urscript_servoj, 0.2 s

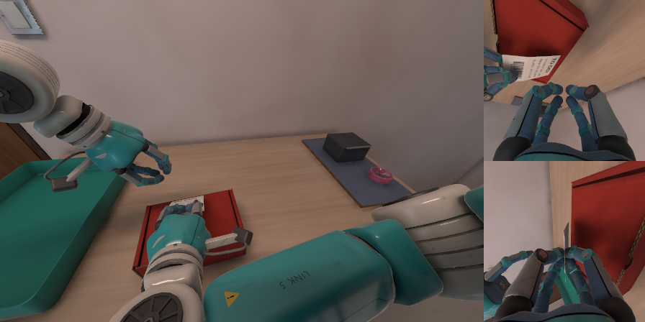R joints 23 5 -79 97 -41 -96 -46, 368 -8 928, 89 -12 -44, -20 76 -62, 1, tips 0 -7 123, 7 0 123, 0 8 123, -7 0 123. L joints 77 36 -93 96 74 -40 -32, 459 24 971, 17 -44 -88, 42 84 -33, 12, tips 0 12 123, 12 0 123, 0 -13 123, -13 0 123. Torso joints 591. Base. Head -23 38. Camera 155 -34 1198, 73 -31 -61, -39 -92 0
servoj([0.4074, 0.0811, -1.3703, 1.6910, -0.7212, -1.6836, -0.8077]) # right
rq_move(253) # right
set_thumb([0.000, -0.007, 0.123]) # right
set_index([0.007, 0.000, 0.123]) # right
set_middle([0.000, 0.008, 0.123]) # right
set_ring([-0.007, 0.000, 0.123]) # right
servoj([1.3355, 0.6270, -1.6204, 1.6748, 1.2891, -0.6982, -0.5599]) # left
rq_move(231) # left
set_thumb([0.000, 0.012, 0.123]) # left
set_index([0.012, 0.000, 0.123]) # left
set_middle([0.000, -0.013, 0.123]) # left
set_ring([-0.013, 0.000, 0.123]) # left
set_torso([0.591])
set_base([0.000, 0.000, 0.0000])
set_head([-0.4056, 0.6603])

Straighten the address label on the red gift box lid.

servoj([0.4059, 0.0822, -1.3711, 1.6926, -0.7220, -1.6842, -0.8076]) # right
rq_move(255) # right
set_thumb([0.000, 0.000, 0.119]) # right
set_index([-0.001, -0.001, 0.118]) # right
set_middle([-0.001, 0.000, 0.119]) # right
set_ring([0.005, -0.001, 0.115]) # right
set_base([0.000, 0.000, -0.0005])
